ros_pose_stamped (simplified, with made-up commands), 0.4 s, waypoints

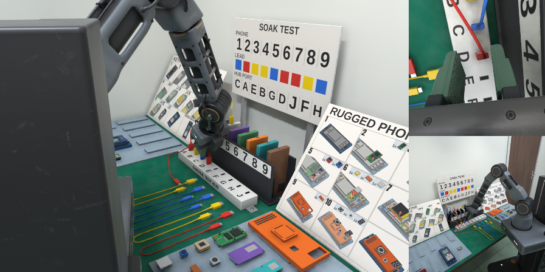R 406 -315 893, 51 2 -86, 36 -91 19, 32. Base. Camera -461 -154 1307, 90 -16 -39, -18 -98 0
pose: {position: {x: 0.4056, y: -0.3149, z: 0.8931}, orientation: {x: 0.942, y: 0.202, z: 0.264, w: 0.045}}
gripper: {position: 0.0320}
base: {forward: 0.0000, left: 0.0000, turn_left: 0.000}

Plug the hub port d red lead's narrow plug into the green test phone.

pose: {position: {x: 0.3745, y: -0.2693, z: 0.9112}, orientation: {x: 0.975, y: 0.202, z: 0.063, w: -0.065}}
base: {forward: 0.0001, left: 0.0000, turn_left: 0.000}
